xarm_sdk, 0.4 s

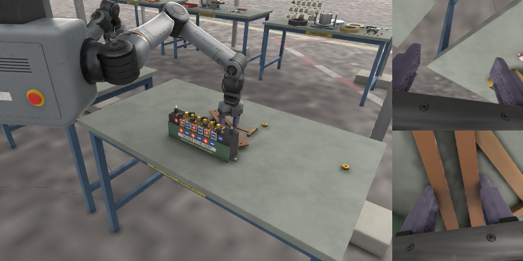R 354 -575 29, 3 5 -100, 43 -90 -3, 55. L 674 -11 268, 36 2 -93, -6 100 0, 94. Base. Camera -724 -546 660, 85 9 -52, 11 -99 1
right.set_servo_cartesian([353.7, -574.9, 28.8, -178.3, -3.0, 25.3])
right.set_gripper_position(500)
left.set_servo_cartesian([673.7, -10.6, 267.8, 179.8, 20.9, -176.9])
left.set_gripper_position(850)
base.move(0.0, 0.0, 0.0)

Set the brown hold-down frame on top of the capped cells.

right.set_servo_cartesian([353.8, -575.9, 119.7, -178.2, -3.0, 25.3])
right.set_gripper_position(410)
left.set_servo_cartesian([674.0, -11.0, 268.0, 179.8, 20.9, -176.9])
base.move(-0.1, 0.1, 0.0)
